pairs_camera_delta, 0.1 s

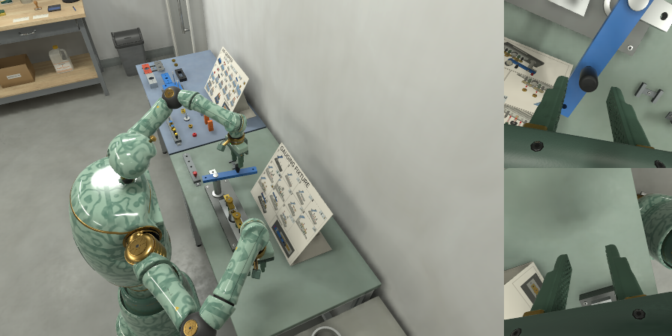R 11 335 1130, 2 70 71, -96 20 -17, 38. L -63 -28 1489, 1 71 70, -54 -59 60, 43. Base. Camera 1252, -2 -70 -71

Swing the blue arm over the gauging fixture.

R: position x=+0 y=+0 z=+0 | L: position x=+0 y=+14 z=+14 rotation rx=+0.0 ry=+0.1 rz=+0.0 | base forward=+0 left=+0 turn_left=+0.0
